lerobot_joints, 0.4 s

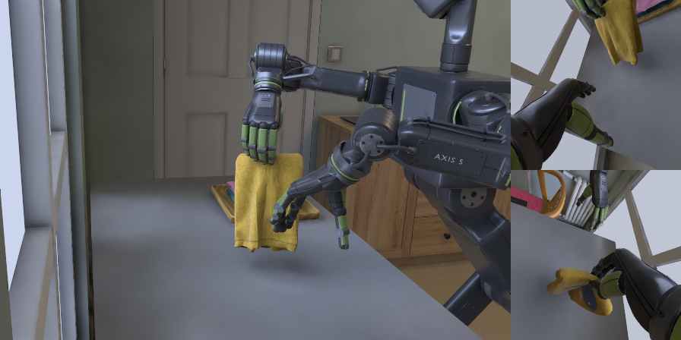R joints 95 19 -80 92 94 -69 3, 457 62 1040, -3 -6 -100, 31 95 -7, 1, tips 15 41 123, 21 57 125, 4 56 125, -13 53 121, -28 54 109. L joints 66 81 -59 109 105 -63 -26, 429 326 974, 0 -1 -100, -64 77 -1, 96, tips 15 12 123, 21 -106 124, 4 -106 125, -13 -106 121, -28 -104 102. Torso joints 393. Base. Camera 705 1187 1331, -18 -95 -27, -98 18 4
{"right_j1.pos": 95.2, "right_j2.pos": 18.7, "right_j3.pos": -79.7, "right_j4.pos": 92.1, "right_j5.pos": 94.1, "right_j6.pos": -68.6, "right_j7.pos": 3.0, "right_grip.pos": 1, "right_thumb_x.pos": 15.3, "right_thumb_y.pos": 40.5, "right_thumb_z.pos": 122.8, "right_index_x.pos": 21.0, "right_index_y.pos": 56.8, "right_index_z.pos": 124.8, "right_middle_x.pos": 4.5, "right_middle_y.pos": 56.3, "right_middle_z.pos": 124.8, "right_ring_x.pos": -13.0, "right_ring_y.pos": 52.5, "right_ring_z.pos": 121.4, "right_little_x.pos": -27.7, "right_little_y.pos": 54.3, "right_little_z.pos": 109.5, "left_j1.pos": 65.7, "left_j2.pos": 81.3, "left_j3.pos": -59.4, "left_j4.pos": 109.3, "left_j5.pos": 104.6, "left_j6.pos": -63.2, "left_j7.pos": -25.8, "left_grip.pos": 100, "left_thumb_x.pos": 15.1, "left_thumb_y.pos": 12.3, "left_thumb_z.pos": 122.7, "left_index_x.pos": 21.3, "left_index_y.pos": -105.8, "left_index_z.pos": 124.0, "left_middle_x.pos": 3.8, "left_middle_y.pos": -106.1, "left_middle_z.pos": 125.5, "left_ring_x.pos": -12.8, "left_ring_y.pos": -106.3, "left_ring_z.pos": 121.4, "left_little_x.pos": -27.8, "left_little_y.pos": -104.4, "left_little_z.pos": 102.1, "t1.pos": 392.6, "forward.pos": 0.0, "left.pos": 0.0, "turn_left.pos": 0.0}

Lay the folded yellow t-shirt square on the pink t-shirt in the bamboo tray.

{"right_j1.pos": 98.3, "right_j2.pos": 22.4, "right_j3.pos": -82.3, "right_j4.pos": 98.2, "right_j5.pos": 88.0, "right_j6.pos": -70.5, "right_j7.pos": 23.1, "right_grip.pos": 0, "right_thumb_x.pos": 16.4, "right_thumb_y.pos": 51.6, "right_thumb_z.pos": 118.7, "right_index_x.pos": 20.5, "right_index_y.pos": 49.1, "right_index_z.pos": 122.0, "right_middle_x.pos": 3.7, "right_middle_y.pos": 54.6, "right_middle_z.pos": 124.1, "right_ring_x.pos": -13.0, "right_ring_y.pos": 52.3, "right_ring_z.pos": 121.4, "right_little_x.pos": -27.6, "right_little_y.pos": 54.5, "right_little_z.pos": 109.5, "left_j1.pos": 65.5, "left_j2.pos": 81.3, "left_j3.pos": -59.5, "left_j4.pos": 109.2, "left_j5.pos": 104.5, "left_j6.pos": -62.9, "left_j7.pos": -25.9, "left_grip.pos": 100, "left_thumb_x.pos": 15.2, "left_thumb_y.pos": 12.2, "left_thumb_z.pos": 122.7, "left_index_x.pos": 21.3, "left_index_y.pos": -105.8, "left_index_z.pos": 123.9, "left_middle_x.pos": 4.5, "left_middle_y.pos": -106.8, "left_middle_z.pos": 125.1, "left_ring_x.pos": -12.7, "left_ring_y.pos": -106.5, "left_ring_z.pos": 121.4, "left_little_x.pos": -27.6, "left_little_y.pos": -103.9, "left_little_z.pos": 102.4, "t1.pos": 394.5, "forward.pos": 0.0, "left.pos": 0.0, "turn_left.pos": 0.0}
